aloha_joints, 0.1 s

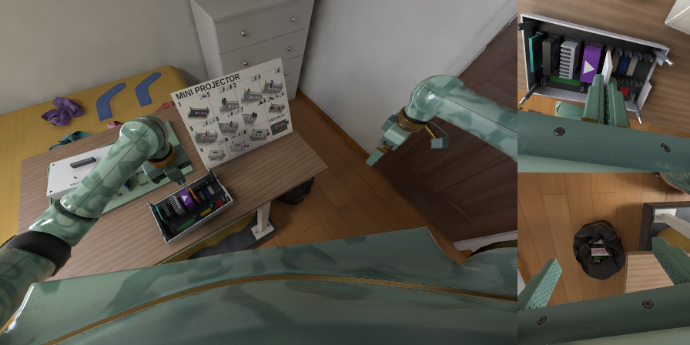R joints 36 69 -43 99 103 -102 20, 400 -442 980, 0 0 -100, -56 83 0, 110. L joints 32 31 -42 106 92 -133 -58, 404 198 940, 0 0 -100, 46 -89 0, 3. Torso joints 445. Base. Head -8 60. Camera 100 -9 1465, 49 -7 -87, -13 -99 0
[0.554, 0.545, -0.728, 1.848, 1.610, -2.321, -1.011, 0.02, 0.621, 1.206, -0.759, 1.723, 1.794, -1.773, 0.354, 1.00, 0.445, 0.000, 0.000, 0.000, -0.133, 1.052]

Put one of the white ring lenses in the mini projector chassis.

[0.585, 0.489, -0.783, 1.835, 1.606, -2.341, -0.934, 0.00, 0.621, 1.207, -0.759, 1.725, 1.795, -1.773, 0.355, 1.00, 0.445, 0.000, 0.000, -0.001, -0.133, 1.052]
